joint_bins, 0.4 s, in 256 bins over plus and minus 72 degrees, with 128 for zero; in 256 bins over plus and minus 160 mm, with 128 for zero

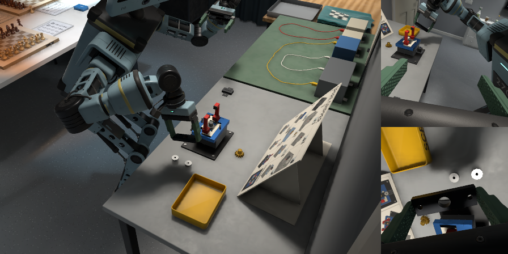R joints -6 94 58 112 -94 97 -47, 451 -512 134, 27 -15 -95, -90 31 -31, 92. L joints 91 23 -20 102 -62 86 -30, 462 67 261, -27 -94 -21, -96 27 4, 110. Torso joints 324. Base. Camera 610 -1293 870, -13 74 -66, 98 18 0

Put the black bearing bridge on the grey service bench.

123 120 119 113 134 130 109 186 128 128 128 128 128 128 128 255 128 128 128 128
